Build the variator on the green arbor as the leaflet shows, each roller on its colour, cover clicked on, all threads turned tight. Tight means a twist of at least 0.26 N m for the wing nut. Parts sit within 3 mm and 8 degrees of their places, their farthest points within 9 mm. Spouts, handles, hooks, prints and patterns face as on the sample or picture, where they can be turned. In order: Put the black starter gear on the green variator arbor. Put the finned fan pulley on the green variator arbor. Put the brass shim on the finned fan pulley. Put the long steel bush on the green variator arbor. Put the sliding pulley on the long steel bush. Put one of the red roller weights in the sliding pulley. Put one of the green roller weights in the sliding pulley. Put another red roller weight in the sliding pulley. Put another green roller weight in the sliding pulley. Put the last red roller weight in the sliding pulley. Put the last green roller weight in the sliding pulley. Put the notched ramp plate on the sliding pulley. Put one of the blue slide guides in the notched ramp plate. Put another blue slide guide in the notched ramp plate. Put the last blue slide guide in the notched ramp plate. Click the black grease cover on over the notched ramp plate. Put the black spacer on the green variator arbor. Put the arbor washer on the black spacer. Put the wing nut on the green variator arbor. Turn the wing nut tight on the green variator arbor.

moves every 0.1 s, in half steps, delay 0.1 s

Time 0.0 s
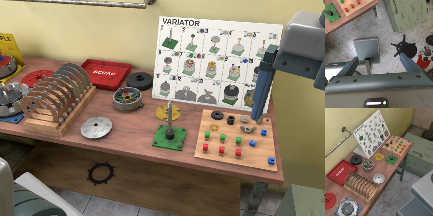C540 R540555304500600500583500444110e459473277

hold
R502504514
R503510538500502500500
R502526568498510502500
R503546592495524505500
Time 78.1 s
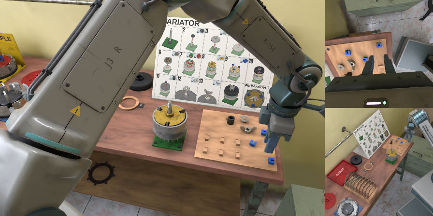C540 R569632362498600501472500404026e501523346

R508508497
R500500500
hold
R500502500
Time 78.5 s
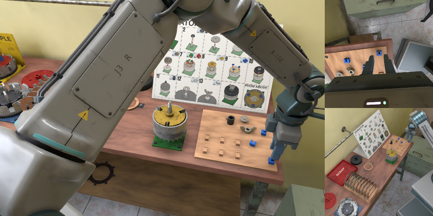C540 R571635361499600502471501404026e502523346

R500516498
R500530498498502500500
R502536498
R500532500
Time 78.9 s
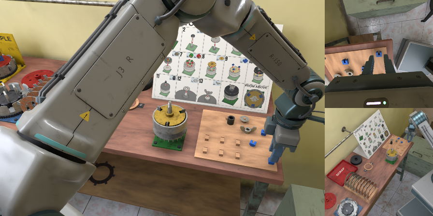C540 R571639361499600501470500404026e503527347

R500522500
R500512500500500500483
R500506500
R500504500
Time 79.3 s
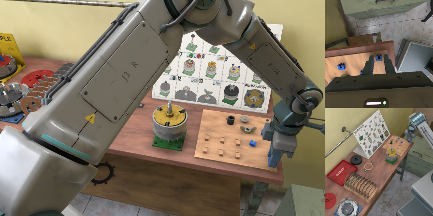C540 R571643361499600501470500405016e504528348

hold
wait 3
R490486503
R477466511500498500500
R449446526500490500500
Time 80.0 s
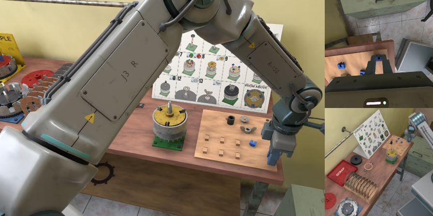C540 R569640362499600501471500404016e502526348

R422438540500480500500
R405438550500470500500
R398442553500464500500e415440500
R394446553500462500500e415446496
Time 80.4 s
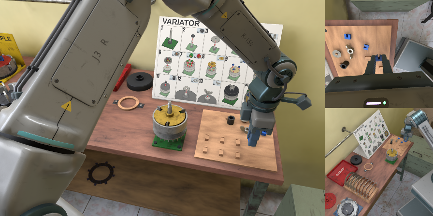C540 R551627371500600501490501401016e487513348

R392448554500460500500e418450492
R392452554500460500500
R390456556498460502500
R390462556498466502500
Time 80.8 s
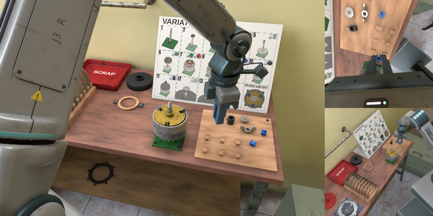C540 R528617382500600501519501402016e470503345

R396470553500472500500
R417488542500482500500
R441502529500490500500
R472508516
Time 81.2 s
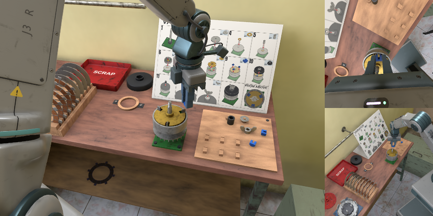C540 R510614391500600500533500405016e460500344

hold
hold
hold
hold
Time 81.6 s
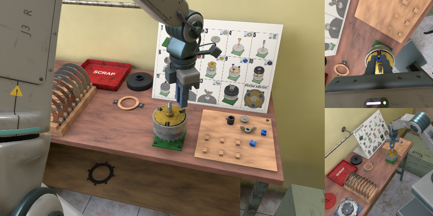C540 R509614392500600500533500406016e460500344

R500514500
R502526500500498502500
R502532500499498506500
R500528500497500510500
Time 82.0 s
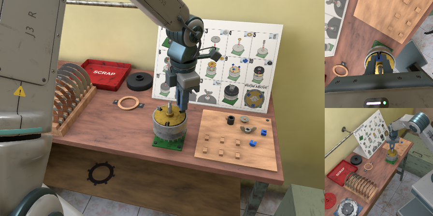C540 R510618392498600500534501406016e462502346

R500528500
R500526500
R500518498
hold
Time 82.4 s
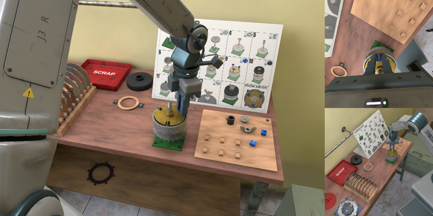C540 R510621392494600499533501406016e464504348

hold
R500504498501502494500
R500496496503506490500
R500494496503510492500
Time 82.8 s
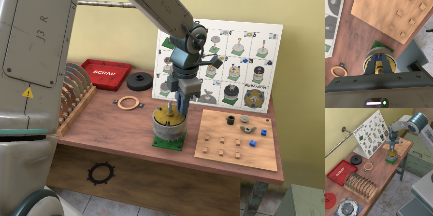C540 R510621391498600500532501405016e462503347

R500496496500508498510
R500498498498506500500
R500500500500502500500
hold
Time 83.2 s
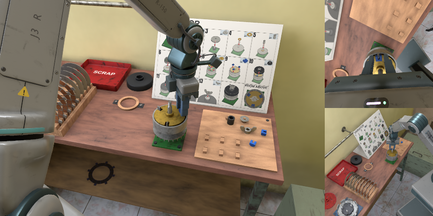C540 R509621391499600500527501404026e461503347

R502496498
R502482498
R508470497
R529472492500494500500
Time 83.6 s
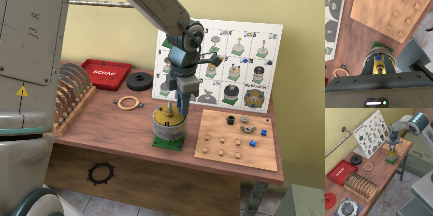C540 R510617391499600501528501404026e461501345

R557484487500488500500e528504499
R586498479500476500500
R604508475500464500500
R611520470500454500500
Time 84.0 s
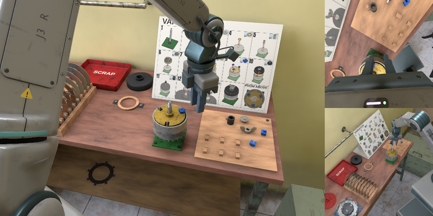C540 R526616387499600501543501410026e471503345

R611526470500450500500
R607532471500450500500
R605536473500450500500
R602546473500454500500
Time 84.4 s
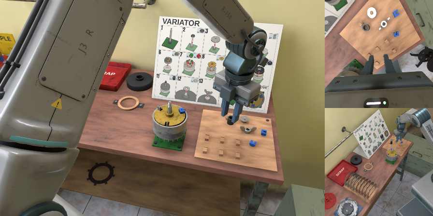C540 R549623381499600501572501430026e490510344

R590554477500462498500
R563554484500476498500
R535546492500488500500
R514528496
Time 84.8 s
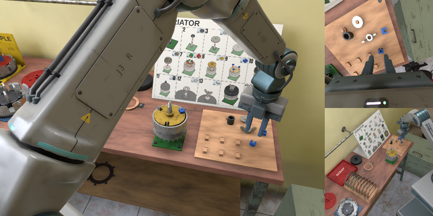C540 R563633378499600500584501446026e503520344

hold
R500500500502500498500
Re495500505
R500500500500500500500
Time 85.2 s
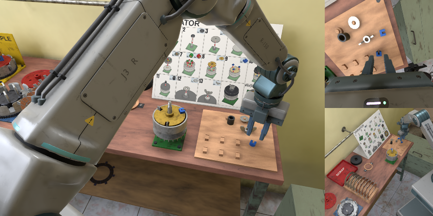C540 R563634378499600501584501446026e503521344

hold
hold
R500516498
R500532500
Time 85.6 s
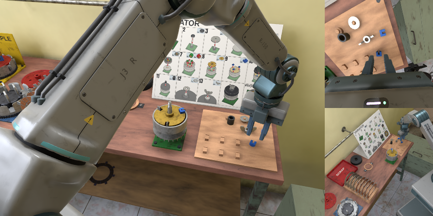C540 R563635378499600501584501446026e503522345

R500538500
R500532500
R498522498
R500512500500500500482
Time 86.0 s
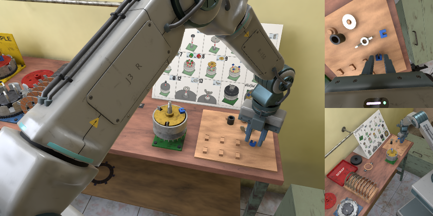C540 R563642378499600501584501446026e505526346

R502504500
R500504500
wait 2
R492482501
R480458504500496500500
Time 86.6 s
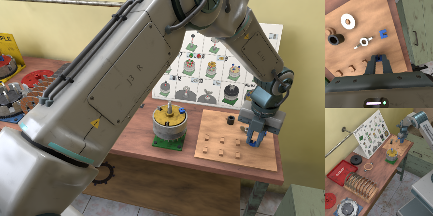C540 R563643378499600501584501446016e504525346

R453436514500480500500
R424432521500464500500
R407434528500448500500
R401440528500438500500
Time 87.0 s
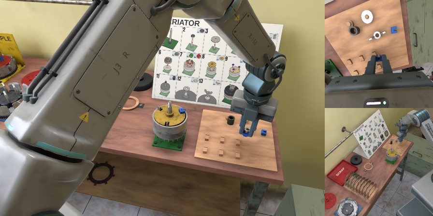C540 R552630381500600501592501462016e494512343

R397446533500430500500
R396450537500428500500
R396454541498426500500e446460486
R397458545498426502500e450468490
